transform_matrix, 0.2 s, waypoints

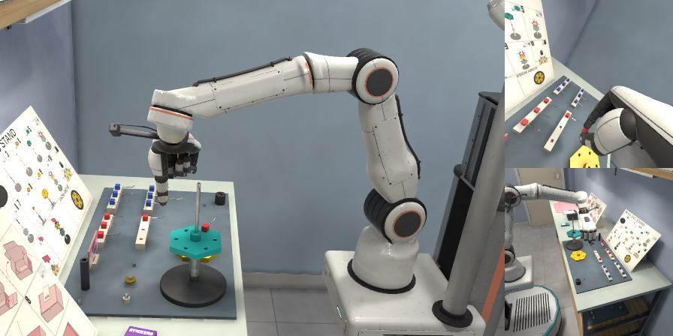R 613 -40 141, 1 -3 -100, -1 -100 3, 0, tips 21 52 177, 23 81 178, 10 62 90, -14 59 80, -31 59 73. Base. Camera 543 1111 721, -11 -91 -40, -99 8 9
matrix: 1.000 -0.006 0.008 0.613 -0.005 -0.999 -0.034 -0.040 0.009 0.034 -0.999 0.141; gripper: 0.000; thumb: 0.021 0.052 0.177; index: 0.023 0.081 0.178; middle: 0.010 0.062 0.090; ring: -0.014 0.059 0.080; little: -0.031 0.059 0.073
base: 0.000 0.000 0.000

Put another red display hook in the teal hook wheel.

matrix: 1.000 -0.014 -0.001 0.568 -0.014 -0.999 -0.034 -0.017 -0.001 0.034 -0.999 0.158; thumb: 0.022 0.062 0.174; index: 0.024 0.072 0.175; middle: 0.009 0.063 0.089; ring: -0.015 0.060 0.080; little: -0.030 0.059 0.073
